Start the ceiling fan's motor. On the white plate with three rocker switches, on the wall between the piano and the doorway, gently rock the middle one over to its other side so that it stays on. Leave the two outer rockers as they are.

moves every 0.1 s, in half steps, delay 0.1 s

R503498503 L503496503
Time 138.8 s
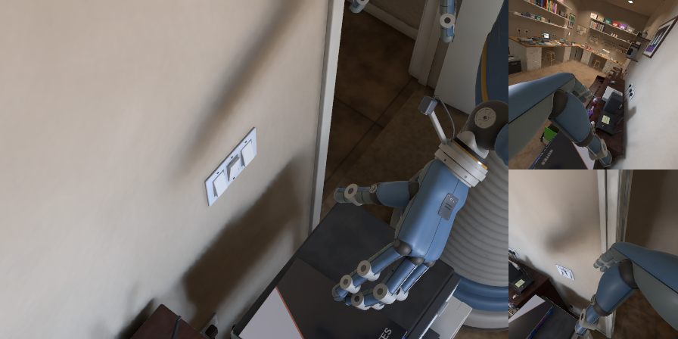C562 R569833507475580446409498541153t526483696i537667699m507668700r478668694e595745629 L536839390423564501503501600154t527517696i537333698m507332700r478331694e666776353

Lt511494502i501495498m500499500
Lt559458501i503477489m500486498r499494498
Lt592411480i506455473m500464493r498481493
Lt580372447i508446461m501436473r494454477
Lt517364426i507461469m501442467r493454474
Lt473402441i504481482r494463473
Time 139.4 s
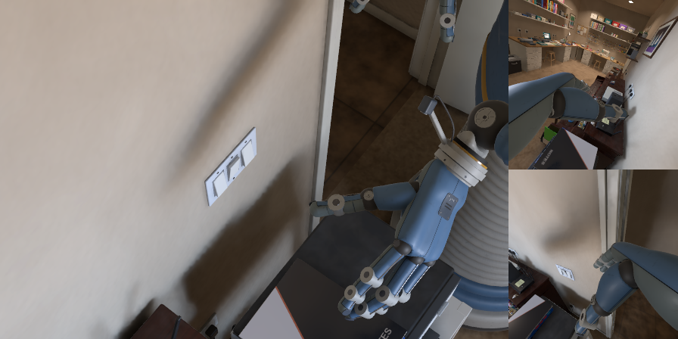C562 R569834507475580446409499541153t526483696i537667699m507668700r478668694e595745629 L536839390423564501502501600101t629409664i544288672m507279683r474297679e665776353

Lt470454473i502491491m500487487r497486487
Lt484489496i499496496m500499499
Lt496513511i489532524m499541528r501518515
Lt487535520i485590543m499615531r504579532
Lt471557517i488628533m502658477r509642497
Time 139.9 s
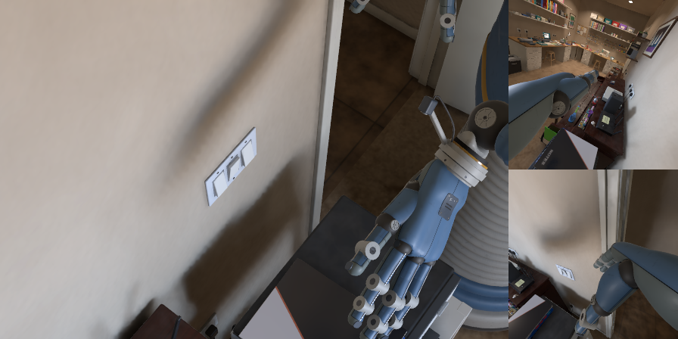C562 R569834507475580446409499541153t526483696i537667699m507668700r478668694e595745629 L536839390423564501503501600041t597342625i543284669m508267673r470278664e666776353

Lt452568499i496601511m504622429r510634436
Lt455555488i500552496m504555433r508576421
Lt471534490r503519451
Lt487509492i500504499m500502490
Lt497503498m500500493r500500492
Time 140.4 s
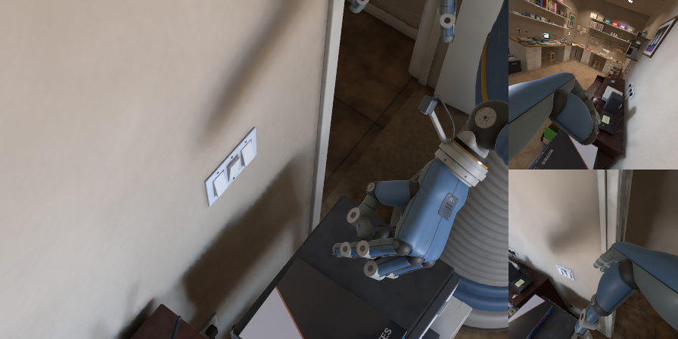C562 R569834507475580446409499541153t526483696i537667699m507668700r478668694e595745629 L536839391423564501503501600000t540426631i530414701m510430626r482436613e666776353

L496508514503502503500t498503498i501509498e482516495
L485524532506504506500e464532490
L470550553510508514500i500502499
L455570572516510518500i500502499
L449582587520512523500
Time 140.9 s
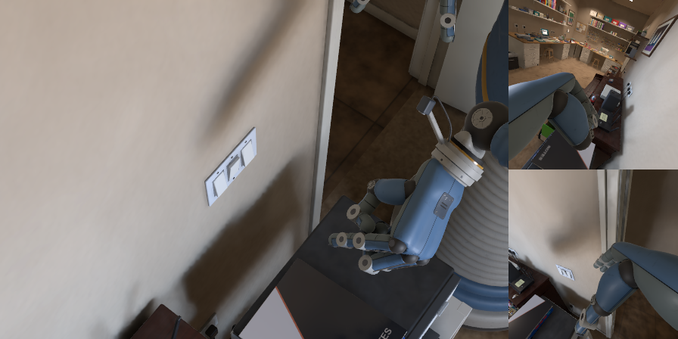C562 R569834507474580446409498541153t526483696i537667699m507668700r478668694e595745628 L532844396421561505505498600000t538430629i531422699m510430620r482436607e658780353

L446588596522514523500t499499500e399510525
L448590597522516523500e394520528
L448590595523516522500e390534529
L448590595523516522500e387552528
L445592594523516522500
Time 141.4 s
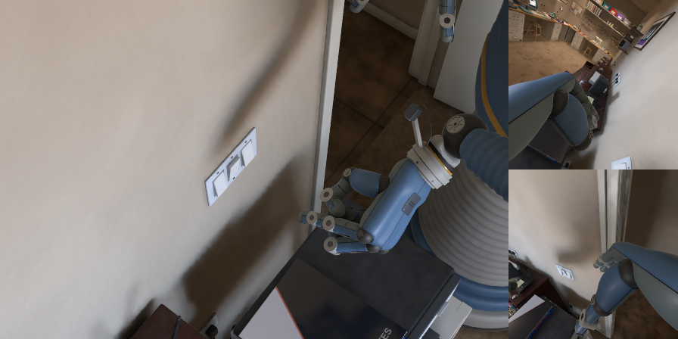C562 R569834507474580446409498541153t526483696i537667699m507668700r478668694e595744628 L520862415413544520515485598000t537430629i532424698m510430620r482436607e634784359

L446594596523516522500
L444592597522516523500
L446592596522516523500
L446590596522516523500
L452584588520514519500
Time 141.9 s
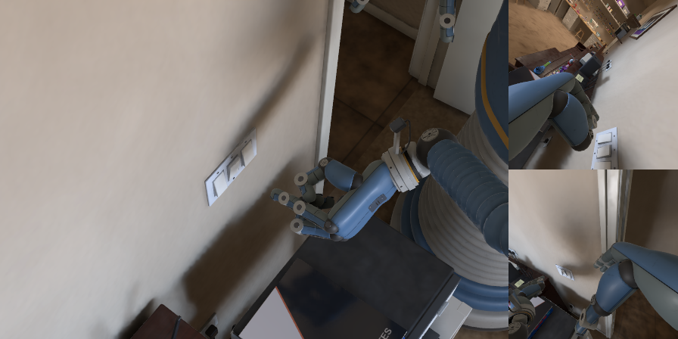C562 R569834507474580446409498541153t526483696i537667699m507668700r478668694e595744628 L507880435409525534528474592000t537430629i532424698m510430620r482436607e610801368

L460570575517512516500
L474546552512510511500
L488524529
hold
hold
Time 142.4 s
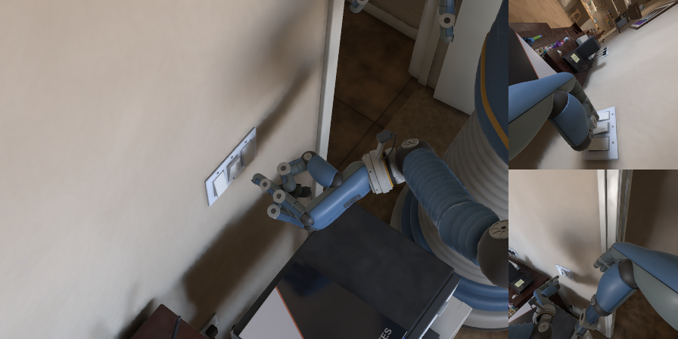C562 R569834507475580446409499541153t526483696i537667699m507668700r478668694e595744628 L500892448410512542536468588000t537430629i532424698m510430620r482436607e600813375

hold
hold
hold
hold
L501494504
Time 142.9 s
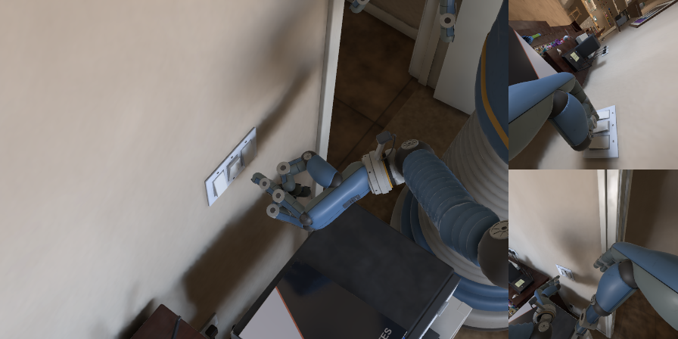C562 R569834507475580446409499541153t526483696i537667699m507668700r478668694e595744628 L499892448410512542537468587000t537430629i532424698m510430620r482436607e601812374

L503492503
hold
L503494503
hold
hold
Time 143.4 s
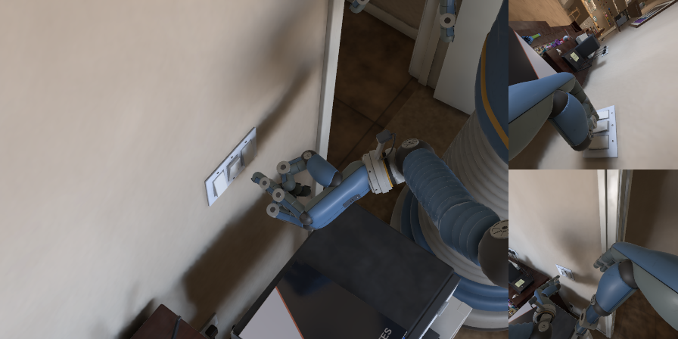C562 R569834507475580446409499541153t526483696i537667699m507668700r478668694e595744628 L500891448410512542537468587000t537430629i532424698m510430620r482436607e601812374

L487496512
L473494521
L463494530
L463496530
L470496526
L479496521
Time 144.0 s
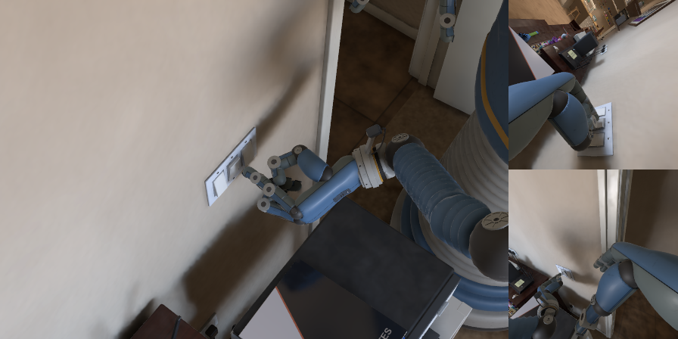C562 R569834507475580446409498541153t526483696i537667699m507668700r478668694e595744628 L493891452410512543537468587000t537430629i532424698m510430620r482436607e596812380

L486494515
L490496514
L490496509
L492496509i500498501
L492496509
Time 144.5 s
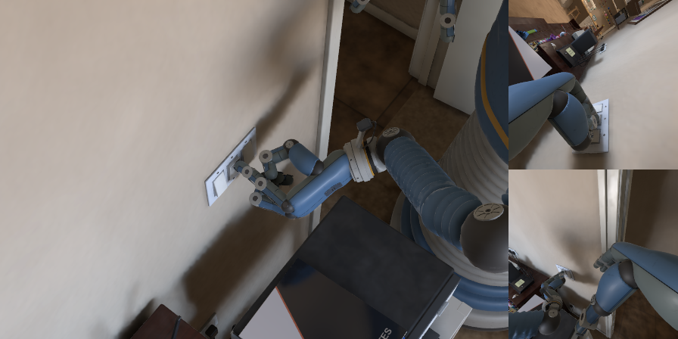C562 R569833507475580446409498541153t526483696i537667699m507668700r478668694e595744628 L490891455410512542537468587000t537431629i532424698m510430620r482436607e594812382

Li500499500
hold
hold
Li499498501
hold
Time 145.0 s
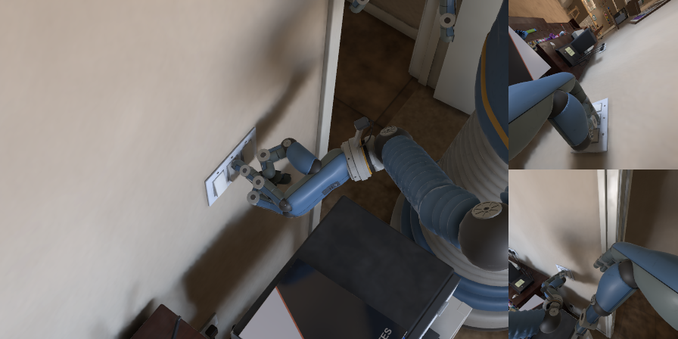C562 R569834507475580446409499541153t526483696i537667699m507668700r478668694e595744628 L489891455410512542537468587000t537430629i532424698m510430620r482436607e594812382

hold
Li500499500
hold
hold
L513498494i499498501
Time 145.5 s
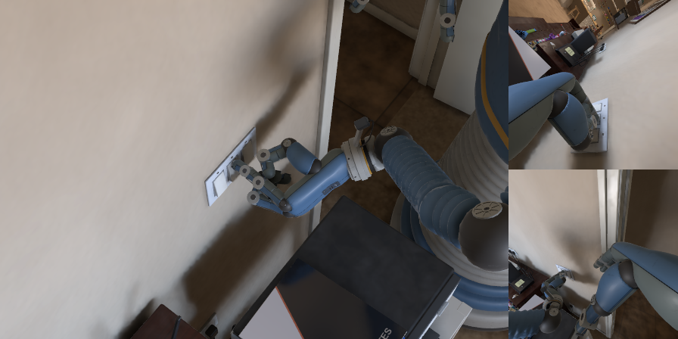C562 R569834507475580446409499541153t526483696i537667699m507668700r478668694e595744628 L489891455410512542537468587000t537430629i532424698m510430620r482436607e594812382

L530496482
L555496462i500499500
R504496501 L577496445
L591496435i500501500
L594498432i500502500
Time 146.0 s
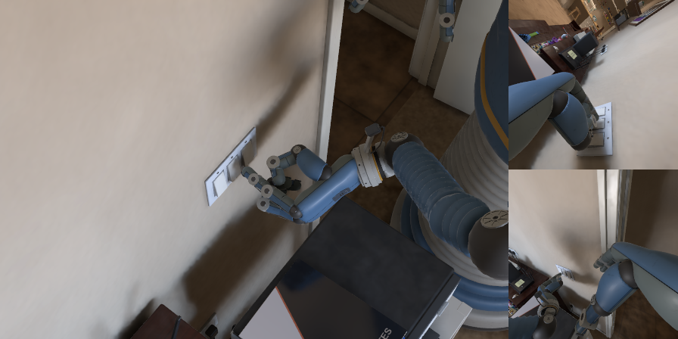C562 R569834507475580446409499541153t526483696i537667699m507668700r478668694e595744628 L498891449410513542537468587000t537429629i532423698m510430620r482436607e602811373

L584496439i500501500
L567498452e560510448
L542496473e538510467
hold
L508496500
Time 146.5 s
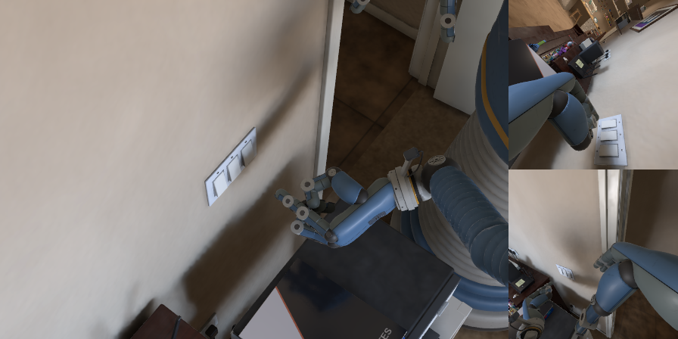C562 R569833507475580446409499541153t526483696i537667699m507668700r478668694e595745628 L513891437410513543537468587000t537430629i532422699m510430620r482436607e613812363

hold
hold
L502496501
hold
hold
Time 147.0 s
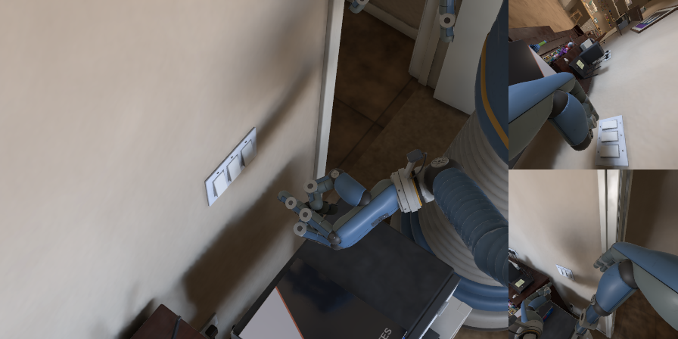C562 R569833507475580446409499541153t526483696i537667699m507668700r478668694e595744628 L513891437410512542537468587000t537430629i532422699m510430620r482436607e614812363

hold
hold
hold
hold
hold
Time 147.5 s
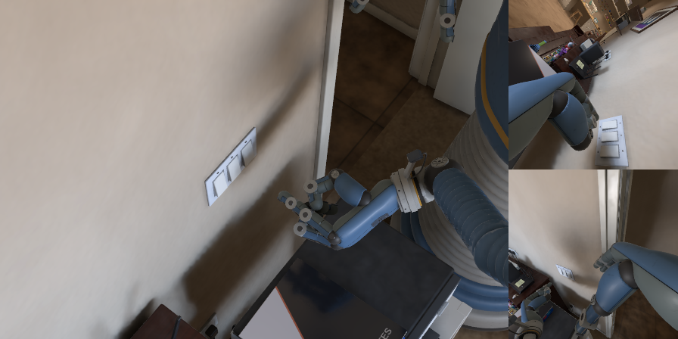C562 R569833507475580446409499541153t526483696i537667699m507668700r478668694e595744628 L513891437410512542537468587000t537430629i532422699m510430620r482436607e614812363

hold
hold
hold
hold
hold
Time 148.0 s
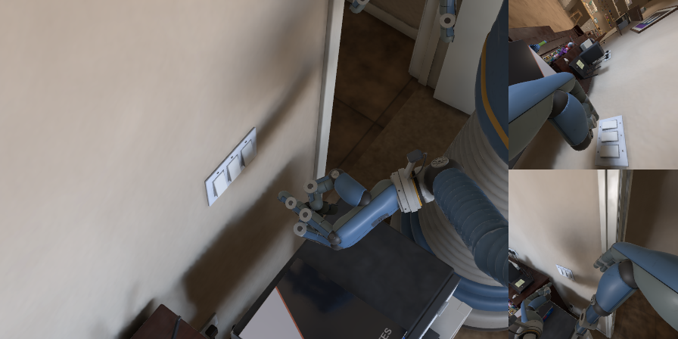C562 R569833507475580446409499541153t526483696i537667699m507668700r478668694e595744628 L513891437410512542537468587000t537430629i532422699m510430620r482436607e614812363

hold
hold
hold
hold
hold
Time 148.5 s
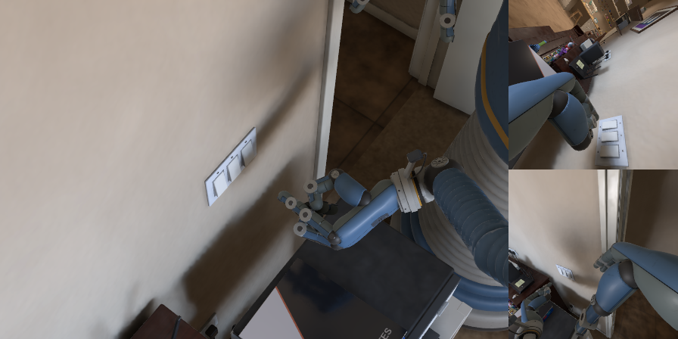C562 R569833507475580446409499541153t526483696i537667699m507668700r478668694e595744628 L513891437410512542537468587000t537430629i532422699m510430620r482436607e614812363

hold
hold
hold
hold
hold
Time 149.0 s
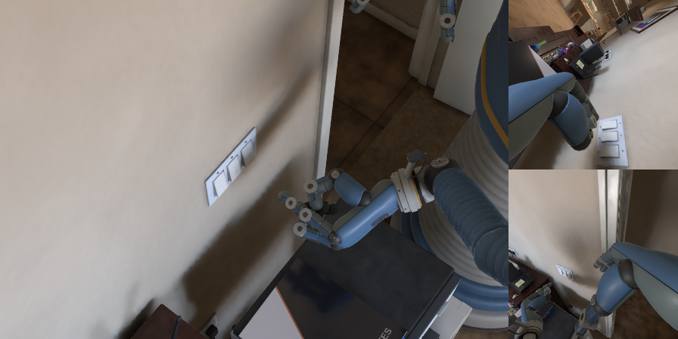C562 R569833507475580446409499541153t526483696i537667699m507668700r478668694e595744628 L513891437410512542537468587000t537430629i532422699m510430620r482436607e614812363

hold
hold
hold
hold
hold
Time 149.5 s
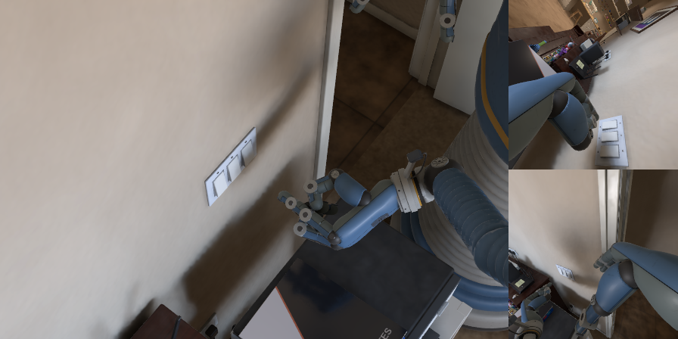C562 R569833507475580446409499541153t526483696i537667699m507668700r478668694e595744628 L513891437410512542537468587000t537430629i532422699m510430620r482436607e614812363

hold
hold
hold
hold
hold
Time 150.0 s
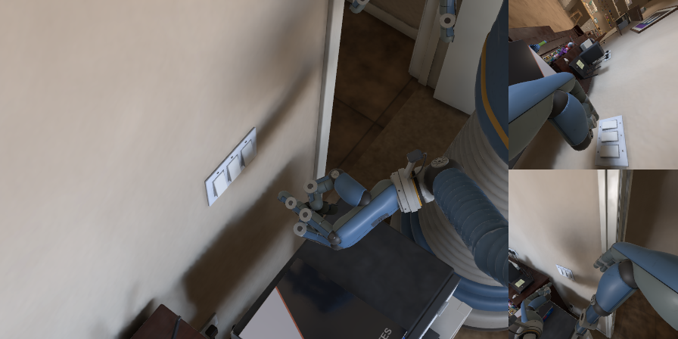C562 R569833507475580446409499541153t526483696i537667699m507668700r478668694e595744628 L513891437410512542537468587000t537430629i532422699m510430620r482436607e614812363

hold
hold
hold
hold
hold
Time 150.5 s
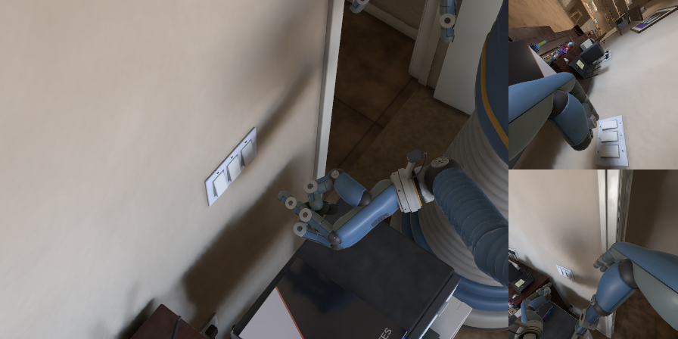C562 R569833507475580446409499541153t526483696i537667699m507668700r478668694e595744628 L513891437410512542537468587000t537430629i532422699m510430620r482436607e614812363

hold
hold
hold
hold
hold
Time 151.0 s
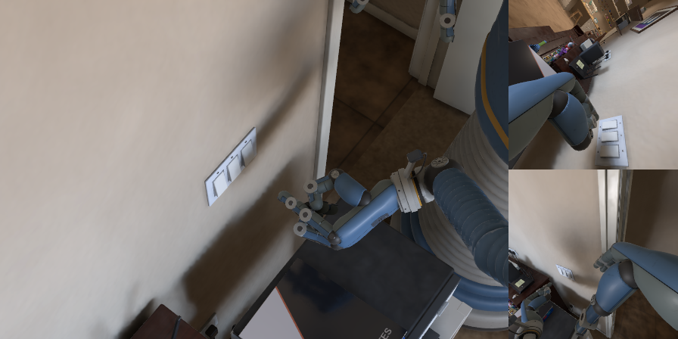C562 R569833507475580446409499541153t526483696i537667699m507668700r478668694e595744628 L513891437410512542537468587000t537430629i532422699m510430620r482436607e614812363

hold
hold
hold
hold
hold
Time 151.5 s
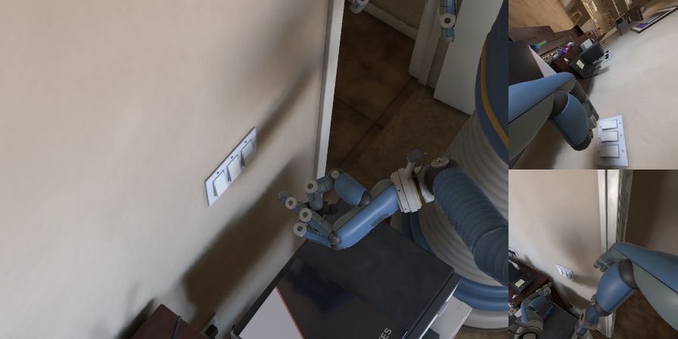C562 R569833507475580446409499541153t526483696i537667699m507668700r478668694e595744628 L513891437410512542537468587000t537430629i532422699m510430620r482436607e614812363

hold
hold
hold
hold
hold
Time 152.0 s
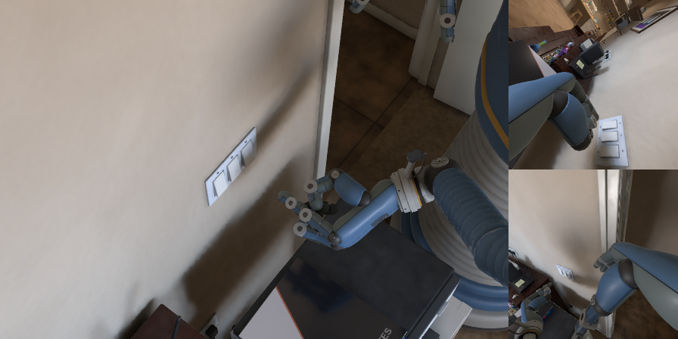C562 R569833507475580446409499541153t526483696i537667699m507668700r478668694e595744628 L513891437410512542537468587000t537430629i532422699m510430620r482436607e614812363

hold
hold
hold
hold
hold
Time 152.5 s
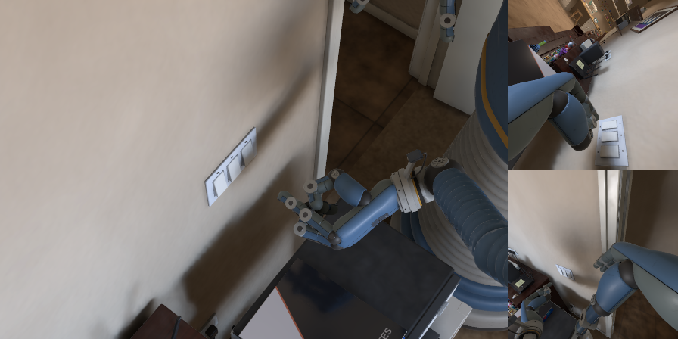C562 R569833507475580446409499541153t526483696i537667699m507668700r478668694e595744628 L513891437410512542537468587000t537430629i532422699m510430620r482436607e614812363

hold
hold
hold
hold
hold
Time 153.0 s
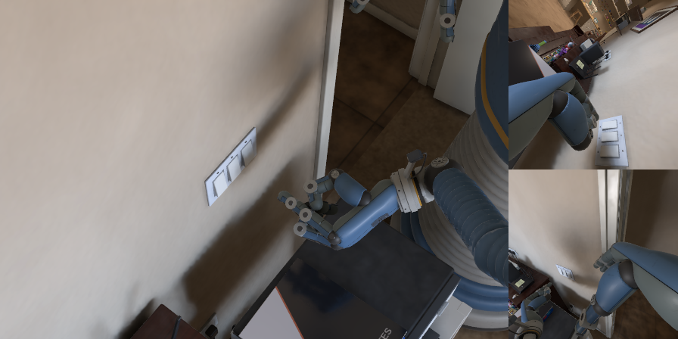C562 R569833507475580446409499541153t526483696i537667699m507668700r478668694e595744628 L513891437410512542537468587000t537430629i532422699m510430620r482436607e614812363

hold
hold
hold
hold
hold
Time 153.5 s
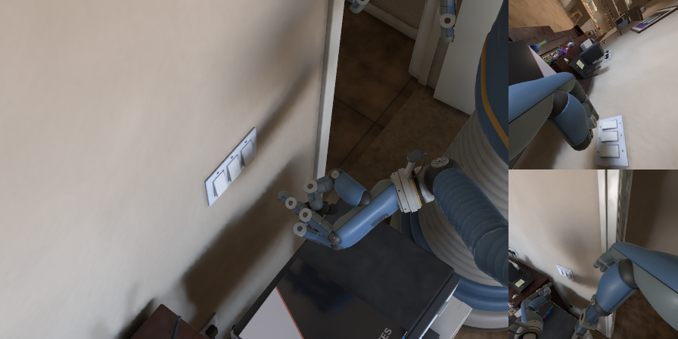C562 R569833507475580446409499541153t526483696i537667699m507668700r478668694e595744628 L513891437410512542537468587000t537430629i532422699m510430620r482436607e614812363

hold
hold
hold
hold
hold
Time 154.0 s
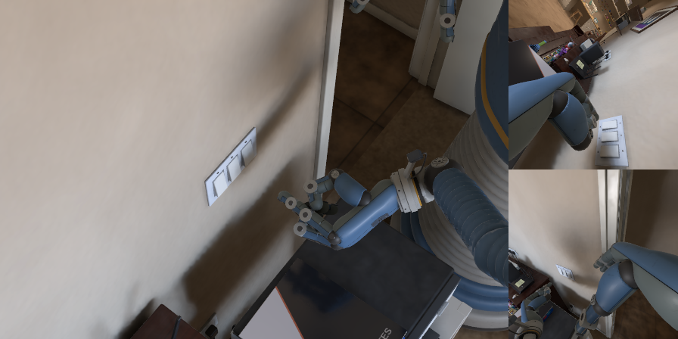C562 R569833507475580446409499541153t526483696i537667699m507668700r478668694e595744628 L513891437410512542537468587000t537430629i532422699m510430620r482436607e614812363

done
